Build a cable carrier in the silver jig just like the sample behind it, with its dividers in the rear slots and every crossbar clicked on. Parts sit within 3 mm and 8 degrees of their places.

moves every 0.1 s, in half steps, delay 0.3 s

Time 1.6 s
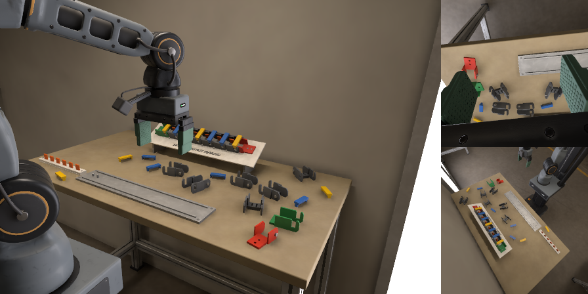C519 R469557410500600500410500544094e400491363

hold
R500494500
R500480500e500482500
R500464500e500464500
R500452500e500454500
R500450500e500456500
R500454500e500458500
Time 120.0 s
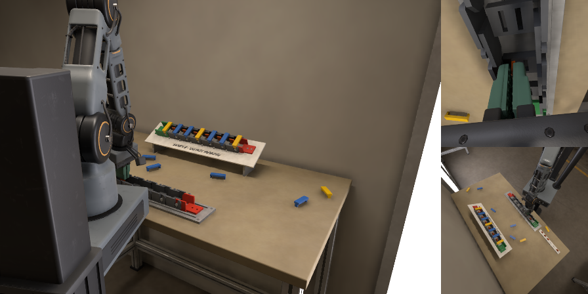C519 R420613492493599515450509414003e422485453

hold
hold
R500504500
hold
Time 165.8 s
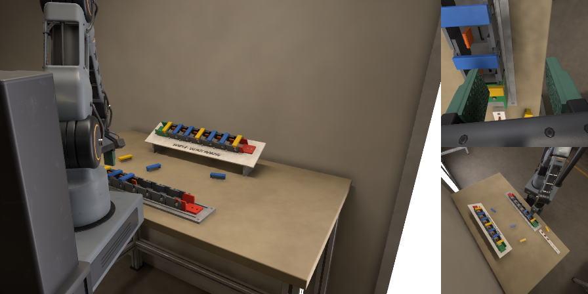C519 R403603486502600500460501408064e413483439

R405510590502510504500
R422516572
R439520556501504502500
R466526534
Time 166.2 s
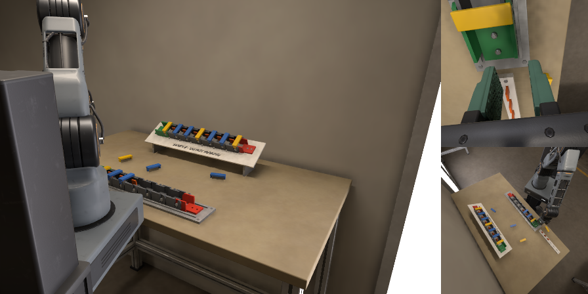C519 R382605506501600499454500411028e402493452

R488526514
R499516503
hold
hold
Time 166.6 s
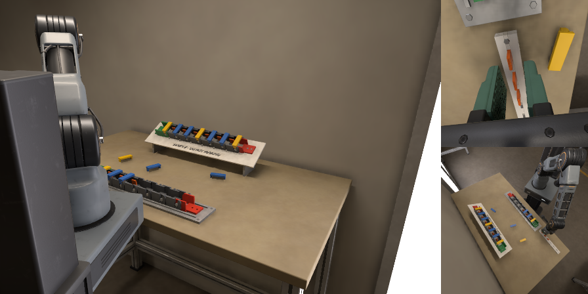C519 R370608518500600499451500413024e395503460

R502500499
hold
hold
R505508502502502499500
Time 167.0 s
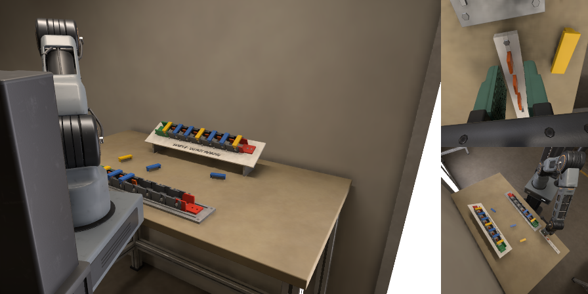C519 R369611519500600500450500413024e395504461

R510518504
R510522502502502499500
R504520500500502500477
R500512500500500500500
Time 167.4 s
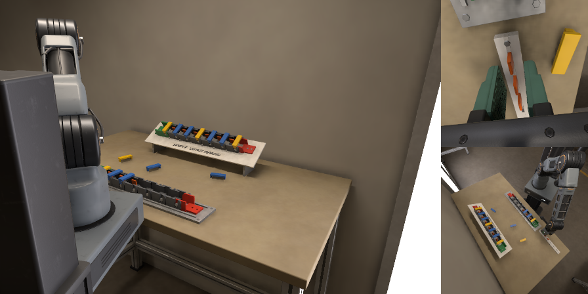C519 R370612519500600500450500413024e395504462

hold
hold
hold
hold
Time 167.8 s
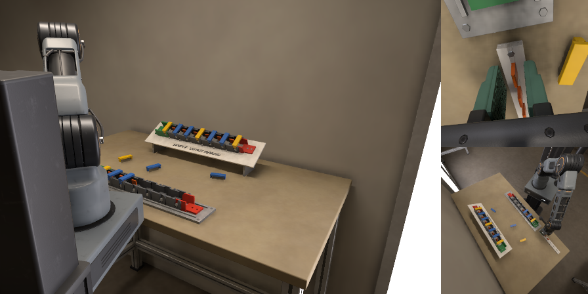C519 R371616519500600500449501414024e395506463

hold
hold
R500494500
R500472500
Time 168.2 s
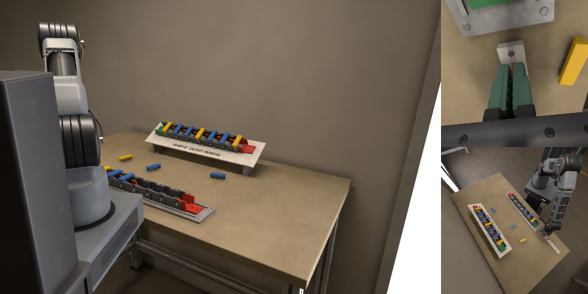C519 R371616519500600501449501414003e394506463

R503446497
R522426486503500501500
R549424473503500503500
R584446456504500505500
R608474442506500504500
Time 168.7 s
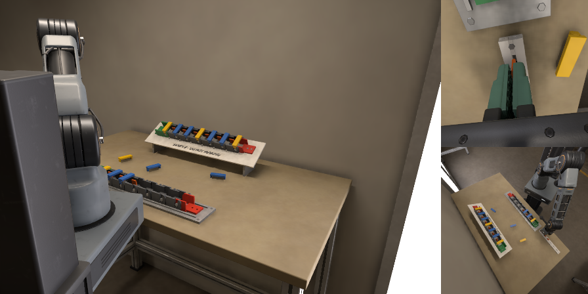C519 R371610519500600501449501414003e396503461

R621494432506500504500
R625498430508498503500
R625500430508498503500
R623502431509500505500
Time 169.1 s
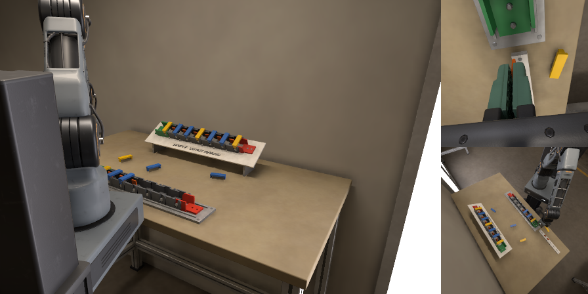C519 R383599512498600504449502414003e406490450

R623502431509500505500
R624502433506498504500
R620508435505498502500
R612516440505500502500
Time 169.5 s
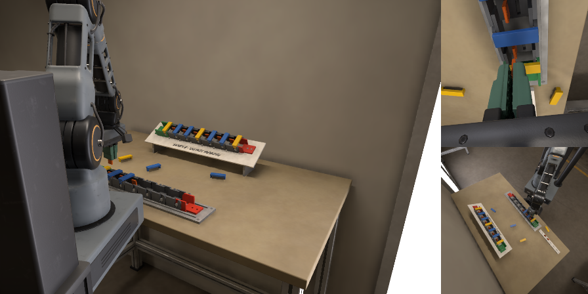C519 R412599496493599511450506414003e418482438

R585532454505500502500
R555546471
R527548487
R509536496
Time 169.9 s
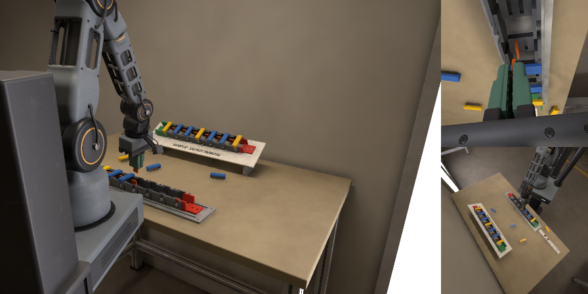C519 R433600484490598515450508414003e427480430

R502518499
hold
hold
R500502500
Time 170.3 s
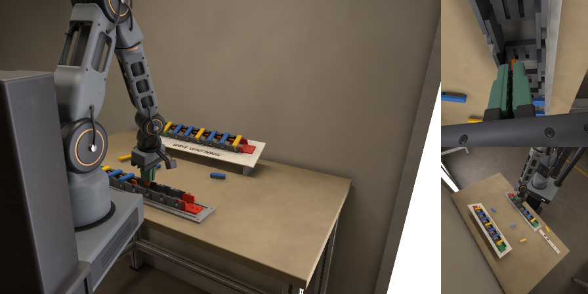C519 R443609478490598516450509414003e433483437

R497506499500502500500
R497508499499504498500
R497508499
R500508500
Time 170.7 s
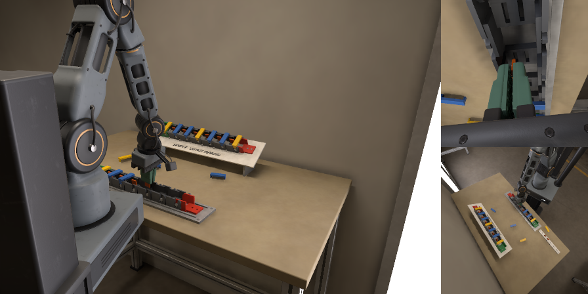C519 R443609478490598517450509414003e434483437

R500508500
R500506500
R502506499
R506504498
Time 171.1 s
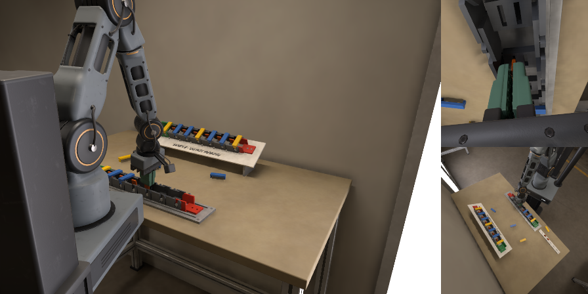C519 R443611478491598516449509415003e434484439

R506502498
R502502499498500496500
R498504501494502492500
R496506502490502487500
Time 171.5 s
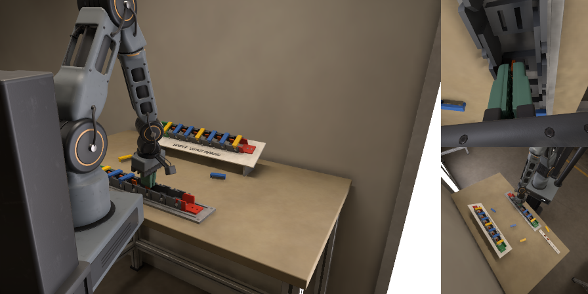C519 R444612478491598516449509414003e435485440

R494506502487502484500
R494506502487502484500
R497506503490502487500
hold
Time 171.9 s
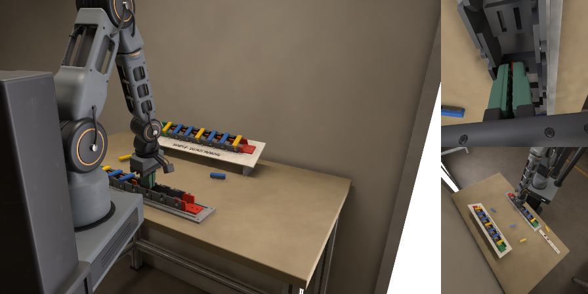C519 R443613478496599513449509415003e433485441

R501502502
hold
hold
R501502502502500499510
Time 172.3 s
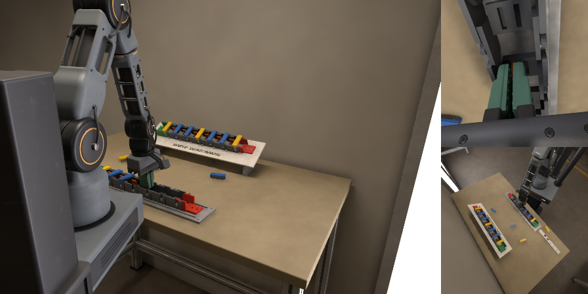C519 R443614478505600506449507414003e431486444

R501502502502500499505
R500502500
hold
hold
